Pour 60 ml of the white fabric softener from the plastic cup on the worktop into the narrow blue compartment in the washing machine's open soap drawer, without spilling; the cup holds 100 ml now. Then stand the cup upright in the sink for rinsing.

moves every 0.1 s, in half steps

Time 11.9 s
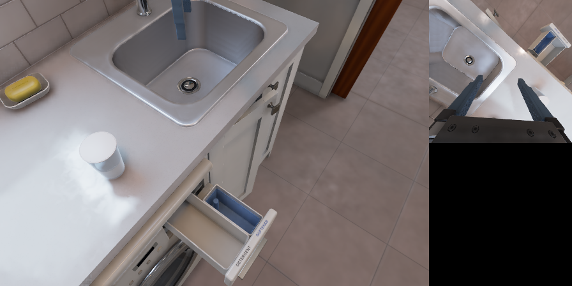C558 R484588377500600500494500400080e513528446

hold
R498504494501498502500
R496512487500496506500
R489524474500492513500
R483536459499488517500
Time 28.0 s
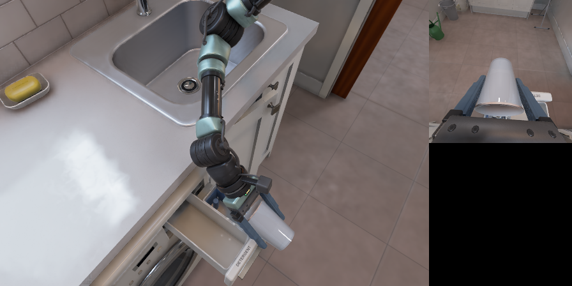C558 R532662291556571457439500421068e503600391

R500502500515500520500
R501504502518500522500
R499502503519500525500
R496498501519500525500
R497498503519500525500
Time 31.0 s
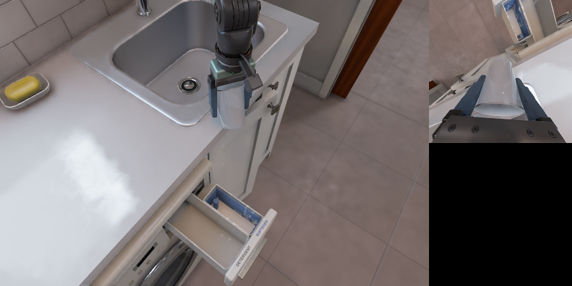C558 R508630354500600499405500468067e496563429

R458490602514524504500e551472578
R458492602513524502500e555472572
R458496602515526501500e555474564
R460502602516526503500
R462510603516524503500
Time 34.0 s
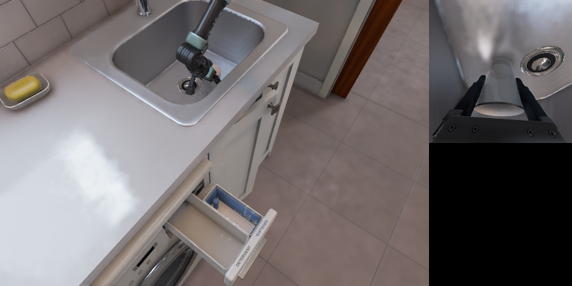C558 R497691437526587543414500551068e522584445

R500506500
R500500500
hold
hold
hold
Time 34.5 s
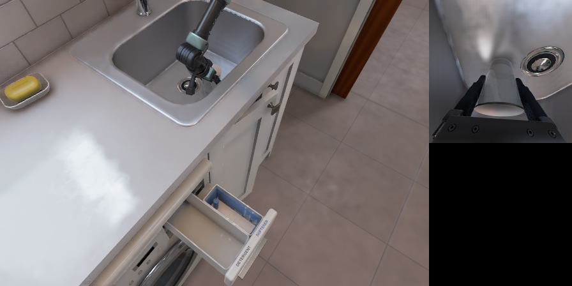C558 R497691437525587543414500551067e522584445

hold
hold
R500500500500502500513
hold
R500500500500500500500
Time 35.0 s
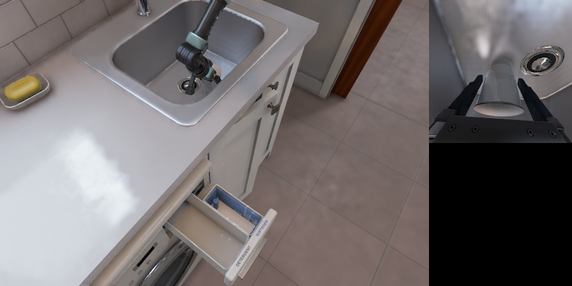C558 R497691437526587542415500552080e522584445

hold
R499498498
R496494495497500503500
R492486488491500505500
R489476480484500509500
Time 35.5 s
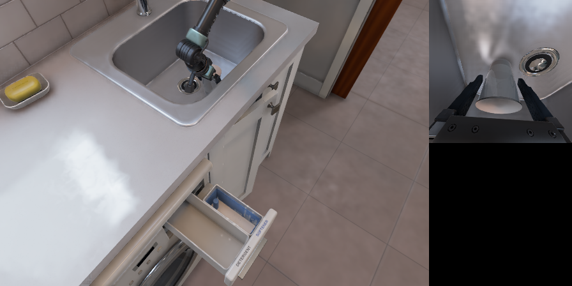C558 R496690436524589540414500552080e523582447

R485466473477500514500
R481458468473500515500
R481444468473500515500
R486426475477500514500
R488410483482500510500e540450533
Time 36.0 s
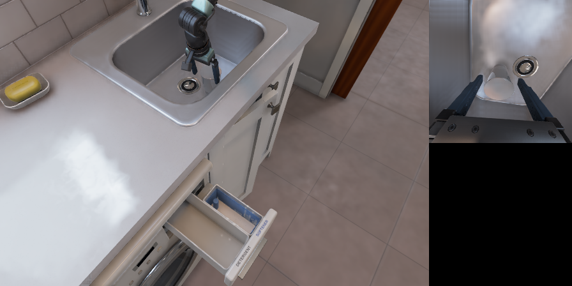C558 R491673428510598517414499552080e533571457

R494406489489500506500e534450527
R498410494492500502500
R499424496494500502500
R497440499496500501500
R497460499
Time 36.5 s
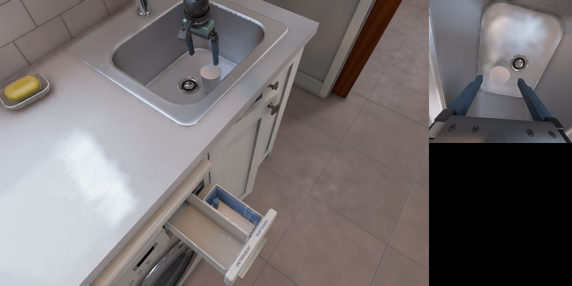C558 R490653426506599511414500551080e540559462

R499478498498500501500
R500492500
hold
R500500500
hold
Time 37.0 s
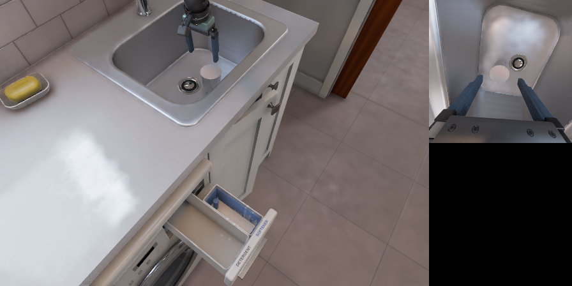C558 R490650426506599510414500551080e540557462

hold
hold
hold
hold
hold
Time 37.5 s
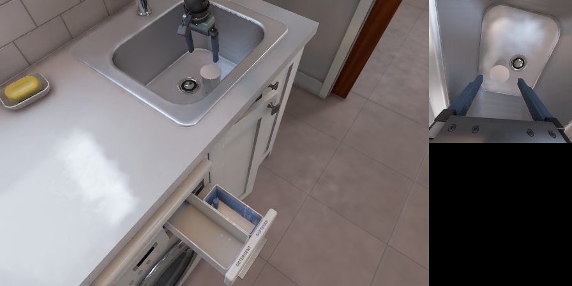C558 R490650426506599510414500551080e540557462

hold
hold
hold
hold
hold
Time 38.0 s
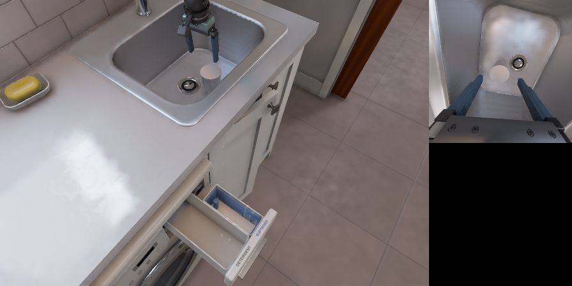C558 R490650426506599510414500551080e540557462

hold
hold
hold
hold
hold
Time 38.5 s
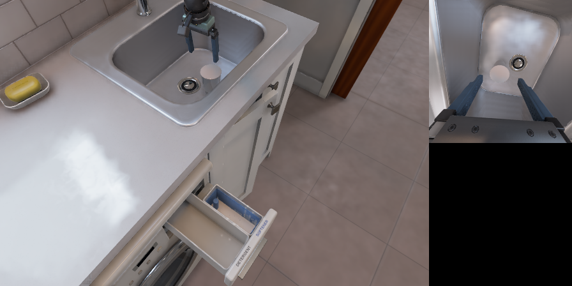C558 R490650426506599510414500551080e540557462

done
